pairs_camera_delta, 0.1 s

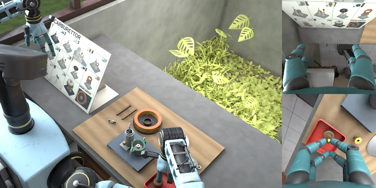R 85 297 1116, -5 72 69, 16 -68 72, 7, tips 19 -12 131, 19 11 131, -19 7 129, -19 -5 129. L -425 -192 1305, -4 72 69, 73 50 -48, 112, tips 19 66 131, 19 -66 131, -19 -66 131, -19 66 131. Base. Camera 1054, 4 -72 -69

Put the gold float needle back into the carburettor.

R: position x=-10 y=-32 z=-3 rotation rx=-0.1 ry=+0.0 rz=+0.0 grip=-7 thumb thumb_x=+0 thumb_y=+8 thumb_z=-3 index index_x=+0 index_y=-12 index_z=-5 middle middle_x=+0 middle_y=-8 middle_z=-3 ring ring_x=+0 ring_y=+8 ring_z=-3 | L: position x=+0 y=+0 z=+0 rotation rx=+0.1 ry=+0.0 rz=+0.0 | base forward=+0 left=+0 turn_left=+0.0
